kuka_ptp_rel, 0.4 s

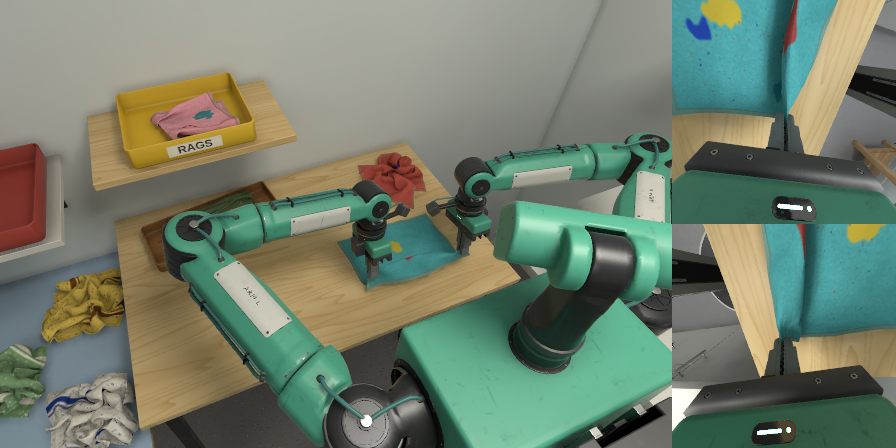R joints 96 52 -97 126 101 -88 -16, 419 -201 66, -17 0 -99, 99 0 -17, 2. L joints 99 24 -102 111 106 -80 -6, 447 34 55, -20 0 -98, -98 0 20, 3. Torso joints 614. Base. Camera -93 360 921, 62 -26 -74, -39 -92 1

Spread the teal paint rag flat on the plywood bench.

R: PTP_REL {A1 -1.15, A2 0.30, A3 -2.58, A4 1.70, A5 -1.16, A6 2.10, A7 1.00}
R: GRIP(0.0)
L: PTP_REL {A1 -1.42, A2 -0.10, A3 -0.95, A4 1.05, A5 -0.49, A6 1.12, A7 0.90}
L: GRIP(0.7)
